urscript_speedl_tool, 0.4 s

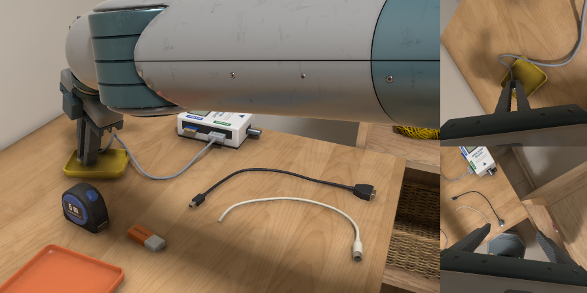R 293 244 757, 0 100 0, 90 0 43, 128. L -248 468 774, -24 94 26, 64 35 -68, 12. Camera 490, 0 50 87, 100 -1 0

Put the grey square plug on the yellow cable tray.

speedl(in_tool([0.000, 0.000, 0.000, 0.00, 0.00, 0.00]), a=5) # right
rq_move(0) # right
speedl(in_tool([-0.001, -0.001, 0.000, 0.00, 0.00, 0.00]), a=5) # left
rq_move(207) # left
